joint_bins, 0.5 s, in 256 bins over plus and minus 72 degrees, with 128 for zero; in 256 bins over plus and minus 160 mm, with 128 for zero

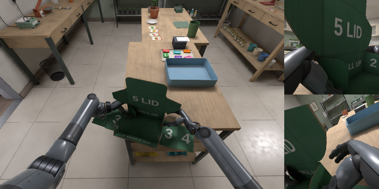R joints -12 31 -17 109 82 -23 14, 503 -132 830, 19 91 -37, 98 -19 6, 73, tips 17 -1 123, 27 89 125, 6 89 124, -16 89 121. L joints 21 17 -12 67 105 -64 -54, 559 43 812, -16 -80 -58, -66 52 -54, 55, tips 18 -12 120, 27 -83 125, 6 -83 125, -16 -83 121. Torso joints 686. Base. Head 0 49. Camera 123 0 1438, 66 0 -75, 0 -100 0

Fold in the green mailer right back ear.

125 123 126 129 123 133 133 95 127 147 127 127 116 127 128 120 127 128 125 128 128 128 128 128 128 128 128 174 128 128 128 128 128 128 128 128 128 128 128 128 128 128 128 128 128 128
